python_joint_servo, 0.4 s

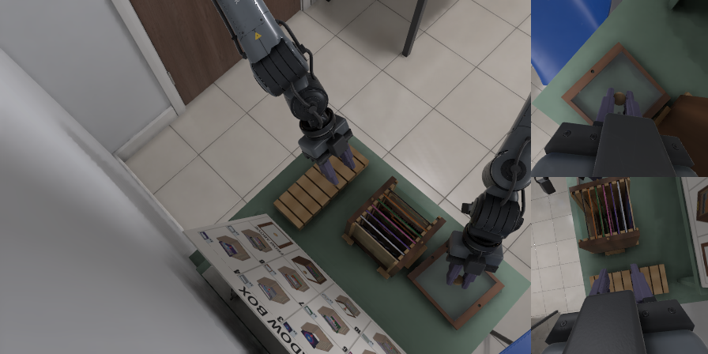R joints 69 20 -109 97 -38 -13 66, 377 61 167, 0 48 -88, 100 0 0, 40. L joints -23 -5 16 100 8 -49 8, 339 386 34, 39 24 -89, 52 -85 0, 21. Torso joints 658. Base. Camera 668 272 1039, -18 -33 -93, -73 68 -10
right.servo_j([1.199, 0.354, -1.898, 1.692, -0.656, -0.231, 1.155])
right.gripper.move(0.040)
left.servo_j([-0.407, -0.089, 0.276, 1.738, 0.145, -0.854, 0.133])
left.gripper.move(0.021)
torso.move(0.658)
base.move(0.000, 0.000, 0.000)

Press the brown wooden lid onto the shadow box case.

left.servo_j([-0.465, -0.082, 0.250, 2.006, 0.203, -1.066, 0.094])
left.gripper.move(0.000)
